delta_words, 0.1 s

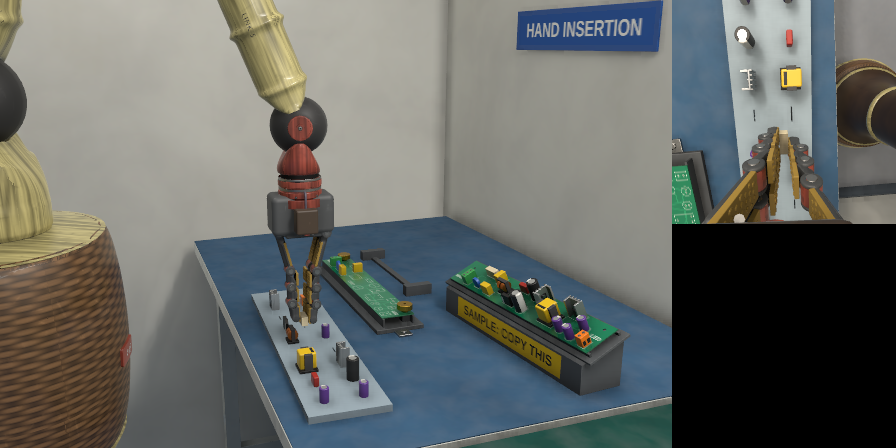R -57 393 1002, -1 100 -1, -96 -1 -27, 9. Base. Camera 466, 0 25 97, 100 2 0

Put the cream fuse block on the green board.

R right 16 up 7 away 58 ccw 1 close 9 B500500500
